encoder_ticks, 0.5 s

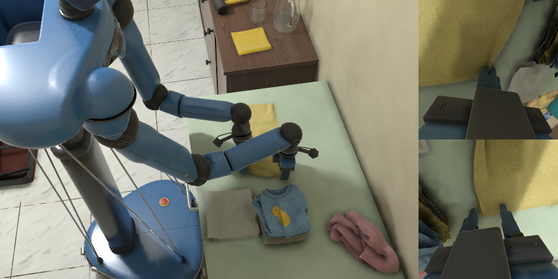R joints -13 24 75 1 -99 -160, 566 -95 823, 0 2 -100, 12 99 2, 45. L joints -28 7 95 21 -90 28, 429 -64 818, 0 -41 -91, -5 -91 41, 3. Torso joints 685. Base. Camera 258 -890 2172, 4 58 -81, 99 -13 -5
1896,2319,2906,2064,923,232,45,1725,2123,3132,2286,1025,2362,3,685,0,0,2048

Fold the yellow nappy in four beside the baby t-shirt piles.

1896,2317,2888,2064,943,231,45,1725,2123,3132,2286,1025,2362,0,685,0,0,2048
